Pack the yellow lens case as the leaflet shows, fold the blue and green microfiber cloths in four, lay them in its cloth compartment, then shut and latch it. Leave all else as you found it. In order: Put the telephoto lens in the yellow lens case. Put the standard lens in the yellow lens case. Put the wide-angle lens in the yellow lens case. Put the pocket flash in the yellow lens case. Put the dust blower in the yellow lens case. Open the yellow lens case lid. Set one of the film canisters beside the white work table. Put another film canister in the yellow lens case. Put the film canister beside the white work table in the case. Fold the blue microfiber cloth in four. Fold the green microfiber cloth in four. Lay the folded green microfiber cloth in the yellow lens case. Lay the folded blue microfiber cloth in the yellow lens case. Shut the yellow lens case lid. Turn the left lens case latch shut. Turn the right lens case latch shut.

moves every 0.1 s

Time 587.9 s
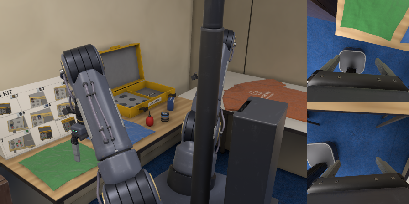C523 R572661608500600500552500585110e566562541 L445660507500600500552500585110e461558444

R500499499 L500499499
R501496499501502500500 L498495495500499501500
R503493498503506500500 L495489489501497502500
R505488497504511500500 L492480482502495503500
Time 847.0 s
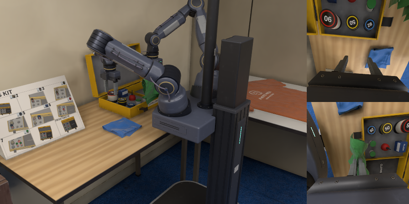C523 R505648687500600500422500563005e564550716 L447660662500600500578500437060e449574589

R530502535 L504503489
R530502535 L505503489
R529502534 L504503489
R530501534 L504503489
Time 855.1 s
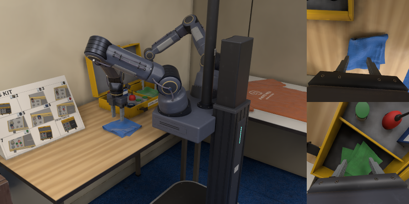C523 R499682737500600500400500499067e563578741 L458685634500600500574499433054e449578574

R509505486500483500503
R507504488500487500500
R505502492500491500500
R503500496499495500500
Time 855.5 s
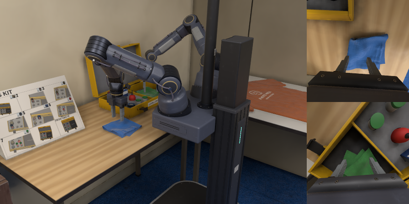C523 R502684732500600500402500482070e564578741 L458685634500600500574500433054e449578574

hold
R501500499500500500500
hold
hold
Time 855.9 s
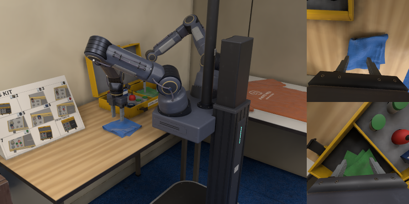C523 R502684732500600500402500481070e564578741 L458685634500600500574500433054e449578574

R502507499500504501500
R503515497500508501503
R503518496500510501500
R503517496500509501500
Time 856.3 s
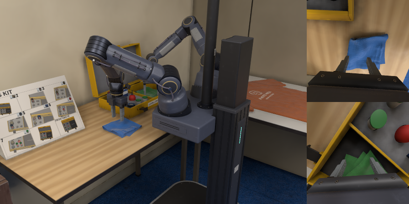C523 R502690731499600500400499492073e562580742 L458685634500600500574500433054e449578574

R502514497500505501500
R502510499500502500500
R501506500
R501504500
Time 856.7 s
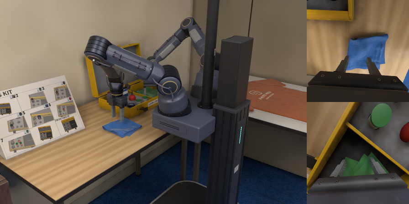C523 R503694731499600500400498495073e561582742 L458685634500600500574500433054e449578574

hold
R501501500500500500493
R502501500
R504501500500500500490
R505501500
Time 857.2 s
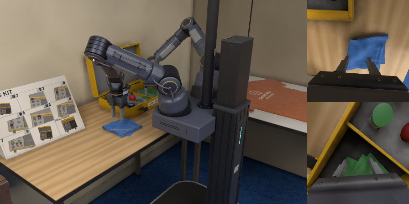C523 R503694731498600500400498495063e561582742 L458685634500600500574500433054e449578574

R505501500500500501490
R505501500
R505501500499500500496
R505501500499500500500
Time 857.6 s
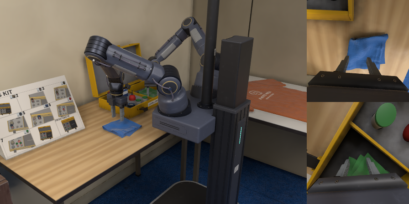C523 R505694731498600500400498495051e562582742 L458685634500600500574500433054e449578574

R504501500
hold
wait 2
R503501499500500500494
R505501499500500501490
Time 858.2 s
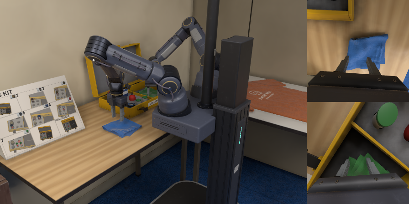C523 R505694731498600500400498495051e563581742 L458685634500600500574500433054e449578574

R506501500
R505501500500500501490
R504501500
R504501500500500500497
